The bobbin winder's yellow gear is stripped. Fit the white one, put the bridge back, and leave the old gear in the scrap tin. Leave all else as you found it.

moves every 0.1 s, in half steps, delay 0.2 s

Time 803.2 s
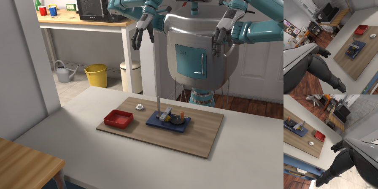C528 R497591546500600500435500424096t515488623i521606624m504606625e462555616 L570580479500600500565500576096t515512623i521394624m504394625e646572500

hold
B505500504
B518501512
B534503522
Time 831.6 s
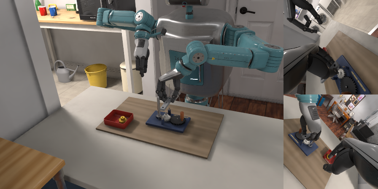C528 R493608501500600499470499405012t515528624i515566626m507543574e450564578 L517628473493599485590500456013t515469624i520442626m504441625e611591474

hold
R500500500
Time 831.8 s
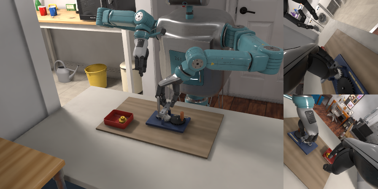C528 R493608502500600500469500405012t515528624i515566626m507543574e450564579 L517633473492598484590500456013t515469624i520442626m504441625e611593474

hold
hold
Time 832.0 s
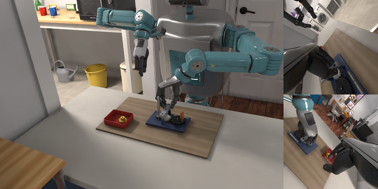C528 R493608502500600500469500405012t515528624i515566626m507543574e450564579 L517634473492598484590500456013t515469624i520442626m504441625e611593475

L500502500
L500506502
L500508502
L500510500
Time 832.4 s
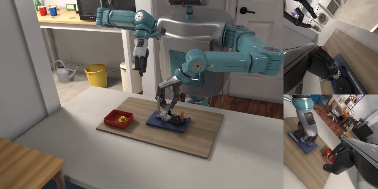C528 R493608502500600500469500405012t515528624i515566626m507543574e450564579 L517634473492598484590500456013t515469624i520442626m504441625e611593474

L500512500
L500512500
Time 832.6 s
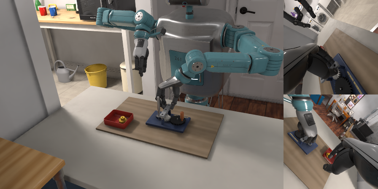C528 R493608502500600500469500405012t515528624i515566626m507543574e450564579 L517635473492598484590500456013t515469624i520442626m504441625e611594475

L500510500
L500510500
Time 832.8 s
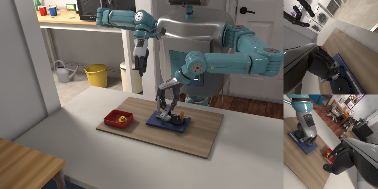C528 R493608502500600500469500405012t515528624i515566626m507543574e450564579 L517636473492598484590500456013t515469624i520442626m504441625e611595475

L500508500
hold
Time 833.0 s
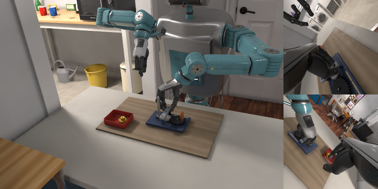C528 R493608502500600500469500405012t515528624i515566626m507543574e450564579 L517637473492598484590500456013t515469624i520442626m504441625e611595475

hold
Lt501486496i500509496m500504498
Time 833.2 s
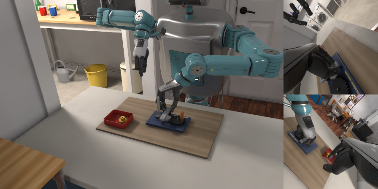C528 R493608502500600500469500405012t515528624i515566626m507543574e450564579 L517638473492598484590500456013t515469624i520442626m504441625e611595475

Lt500495499i500503499m500502499
Lt500501500i500499500m500499500
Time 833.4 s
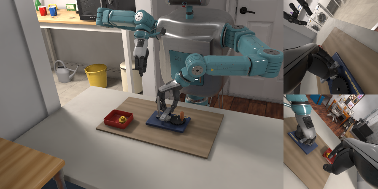C528 R493608502500600500469500405012t515528624i515566626m507543574e450564579 L517638473492598484590500456013t515469624i520442626m504441625e611595475

Lt500501500m500499500
Lt500502500i500498500m500498500
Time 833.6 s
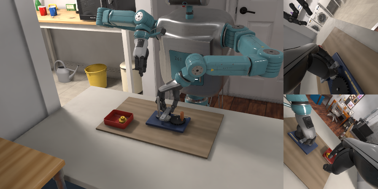C528 R493608502500600500469500405012t515528624i515566626m507543574e450564579 L517638473492598484590500456016t515471625i521440626m504440625e611595475

Lt500502500i500498500m500498500
Lt500504500i500494500m500495500
Lt500503500i500494500m500495500
Lt501500500
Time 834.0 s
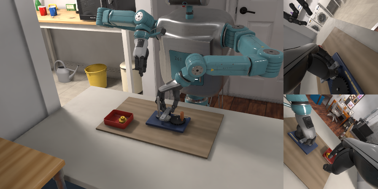C528 R493608502500600500469500405012t515528624i515566626m507543574e450564579 L517638473492598484590500456019t515472625i521439626m504439625e611595475

Lt500498500
L500498500
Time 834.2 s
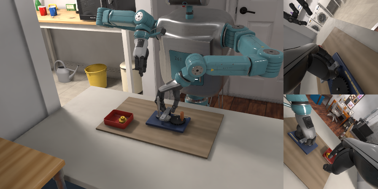C528 R493608502500600500469500405012t515528624i515566626m507543574e450564579 L517638473492598484590500456026t515475625i521434626m504435625e611595475

L500482500
L502460500
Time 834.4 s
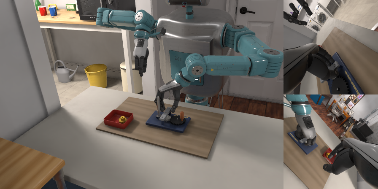C528 R493608502500600500469500405012t515528624i515566626m507543574e450564579 L517638473492598484590500456025t515473625i521433626m504434625e611595475

L515436497
L534424496
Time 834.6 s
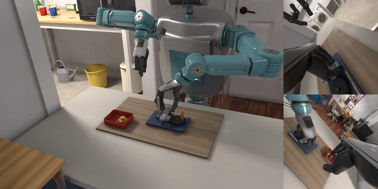C528 R493608502500600500469500405012t515528624i515566626m507543574e450564579 L517635473492598484590500456025t515473625i521433626m504434625e611594475

L555420492e544464506
L570426490e555468509
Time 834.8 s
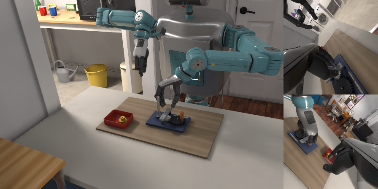C528 R493608502500600500469500405012t515528624i515566626m507543574e450564579 L519628472492598484590500456025t515473625i521433626m504434625e614591475

L576432489e559474512
L573444488e555484513
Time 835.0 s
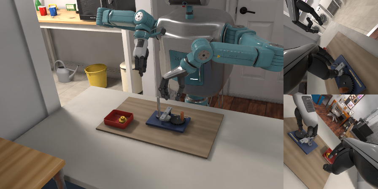C528 R493608502500600500469500405012t515528624i515566626m507543574e450564579 L523622472492598484590500456025t515473625i521433626m504434625e616589475

L558456491e539488511
L541472493e525494508
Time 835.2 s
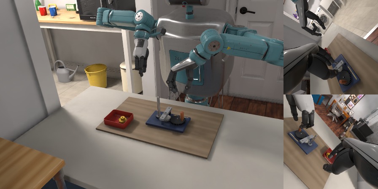C528 R493608502500600500469500405012t515528624i515566626m507543574e449564579 L531615471492598484590500456025t515473625i521433626m504434625e623586476

L521486497e513492505
Le502498500
